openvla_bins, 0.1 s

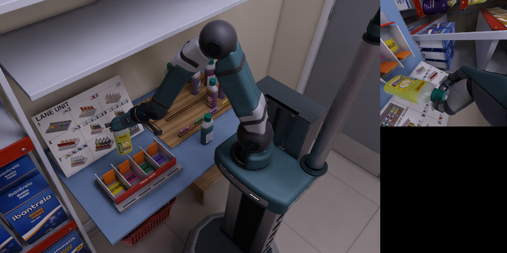R -276 -8 1233, -32 0 95, -90 32 -30, 25, tips 16 25 124, 21 66 125, 4 66 125. Base. Camera 2022, 1 -69 -72

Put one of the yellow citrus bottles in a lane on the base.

119 138 114 127 121 122 28 128 128 128 128 128 128 128 128 128 128 128 128
